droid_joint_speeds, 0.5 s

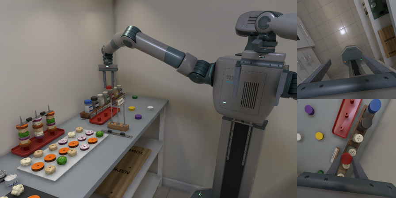R joints 136 51 91 69 -132 -68 -143, 151 -902 149, 1 0 -100, 53 -85 0, 43. L joints 116 29 -71 129 -52 99 -73, 349 94 329, 0 0 -100, 0 -100 0, 128. Torso joints 704. Base. Camera 1161 208 563, -76 -56 -32, -60 80 2

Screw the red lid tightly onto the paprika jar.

[0.02, 0.13, -0.04, -0.15, 0.00, -0.03, 0.00, 0.72, 0.00, 0.00, 0.00, 0.00, 0.00, 0.00, 0.00, 0.00, 0.001, 0.000, 0.000, 0.000]
